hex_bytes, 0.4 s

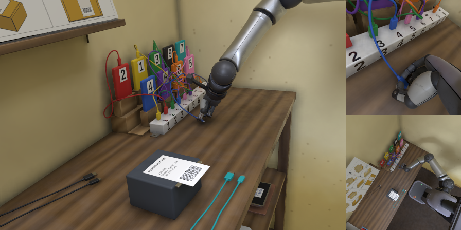R 51 414 946, -45 88 -16, 16 25 96, 2, tips 14 28 90, 15 49 91, 5 37 60, -8 34 53. Base. Camera 419, -3 38 93, 100 8 0

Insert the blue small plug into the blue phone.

8497D474D800800800FFF80B8198038037F48028018017CC8008017EE800800800
